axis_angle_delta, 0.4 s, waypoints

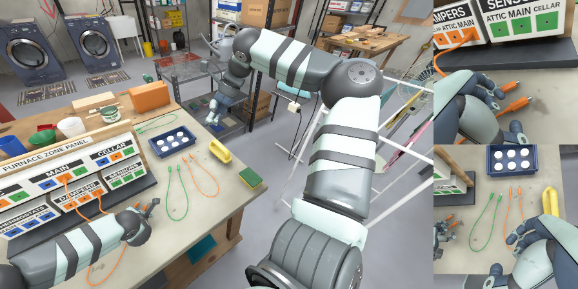R 463 -335 347, -20 79 -58, 58 -38 -72, 20, tips 13 17 91, 14 62 92, 5 37 62, -8 34 55. L 546 -80 24, 27 -47 -84, -87 -49 0, 22, tips 13 -15 91, 14 -63 91, 5 -37 63, -8 -34 56. Base. Head -43 43. Camera 116 -60 686, 53 -50 -69, -68 -73 0

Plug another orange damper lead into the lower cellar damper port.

right position: 0.0 0.0 0.0; gripper: 2.0; thumb: 0.0 0.0 0.0; index: 0.0 0.0 0.0; middle: 0.1 0.0 0.0; ring: 0.0 0.0 0.0
left position: 0.1 0.2 0.0; gripper: 1.9; thumb: 0.0 -0.2 -0.1; index: 0.0 0.2 -0.1; middle: 0.0 0.0 0.0; ring: 0.0 0.0 0.0
base: 0.0 0.0 0.0
